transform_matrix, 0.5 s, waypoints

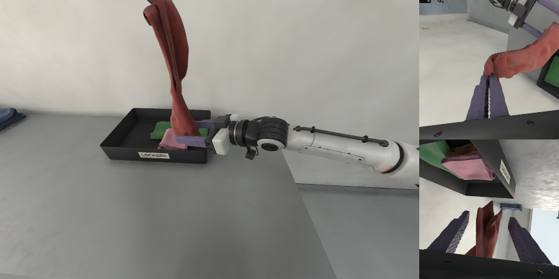R 499 115 218, 37 86 -35, -92 39 0, 76. L 543 160 533, 33 -75 -57, -19 54 -82, 4. Base. Head 6 43. Camera 153 8 513, 73 7 -68, 10 -100 0
right matrix: -0.133 -0.921 0.366 0.499 -0.319 0.389 0.864 0.115 -0.938 -0.002 -0.345 0.218; gripper: 0.076
left matrix: -0.923 -0.194 0.332 0.543 -0.383 0.541 -0.749 0.160 -0.034 -0.818 -0.574 0.533; gripper: 0.004
base: 0.000 0.000 0.000
head: 0.099 0.750

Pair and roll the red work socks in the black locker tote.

right matrix: -0.132 -0.922 0.365 0.502 -0.320 0.388 0.864 0.122 -0.938 -0.003 -0.346 0.216; gripper: 0.060
left matrix: -0.924 -0.192 0.332 0.544 -0.381 0.541 -0.749 0.160 -0.036 -0.819 -0.573 0.533; gripper: 0.000
head: 0.117 0.743
